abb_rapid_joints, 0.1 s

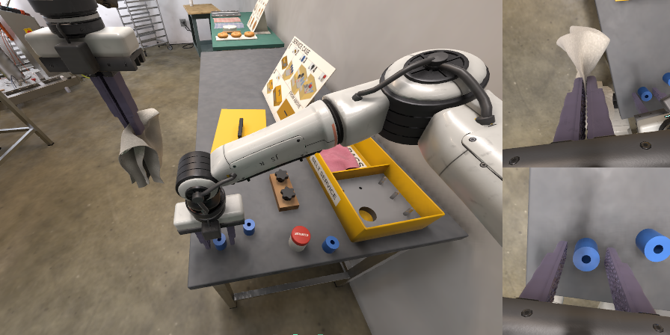R joints 98 -5 -111 97 -84 68 89, 328 81 26, 0 0 -100, 18 -98 0, 50. L joints 124 44 -107 92 114 -97 49, 469 243 273, 0 0 -100, 5 -100 0, 4. Torso joints 386. Base. Head 0 48. Camera 149 0 503, 67 0 -74, 0 -100 0
T_ROB_R: MoveAbsJ [97.7,-4.6,-110.7,97.4,-84.5,68.0,89.2], vmax, fine, tool0;
T_ROB_R: g_MoveTo 50.1;
T_ROB_L: MoveAbsJ [124.1,44.0,-106.8,92.0,114.1,-97.0,48.6], vmax, fine, tool0;
T_ROB_L: g_MoveTo 3.9;
Set_torso [386.0];
Set_base [0.0,0.0,0.0];
Set_head [0.1,47.9];

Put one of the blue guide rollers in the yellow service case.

T_ROB_R: g_MoveTo 10.1;
T_ROB_L: MoveAbsJ [124.1,44.0,-106.8,92.0,114.1,-97.0,48.7], vmax, fine, tool0;
T_ROB_L: g_MoveTo 0.0;
